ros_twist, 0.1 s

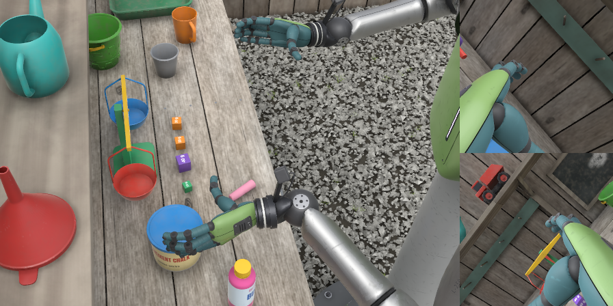R 475 -263 315, 42 91 7, 90 -42 10, 96, tips 15 -36 106, 21 130 107, 4 130 108, -13 131 105, -31 124 84. L 581 172 242, 92 -38 -12, -38 -92 -2, 96, tips 16 36 106, 21 -130 107, 4 -130 108, -13 -131 104, -31 -124 85. Camera 418 798 1129, 8 -66 -75, -99 -14 1

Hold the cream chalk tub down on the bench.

right_twist: {linear: {x: 0.000, y: 0.000, z: 0.000}, angular: {x: 0.00, y: 0.00, z: 0.00}}
right_gripper: {position: 0.096}
right_thumb: {thumb_x: 0.000, thumb_y: 0.000, thumb_z: 0.000}
right_index: {index_x: 0.000, index_y: 0.000, index_z: 0.000}
right_middle: {middle_x: 0.000, middle_y: 0.000, middle_z: 0.000}
right_ring: {ring_x: 0.000, ring_y: 0.000, ring_z: 0.000}
right_little: {little_x: 0.000, little_y: 0.000, little_z: 0.000}
left_twist: {linear: {x: 0.038, y: -0.091, z: -0.166}, angular: {x: 0.03, y: -0.01, z: 0.13}}
left_gripper: {position: 0.096}
left_thumb: {thumb_x: 0.000, thumb_y: 0.000, thumb_z: 0.000}
left_index: {index_x: 0.000, index_y: 0.000, index_z: 0.000}
left_middle: {middle_x: 0.000, middle_y: 0.000, middle_z: 0.000}
left_ring: {ring_x: 0.000, ring_y: 0.000, ring_z: 0.000}
left_little: {little_x: 0.000, little_y: 0.000, little_z: 0.000}
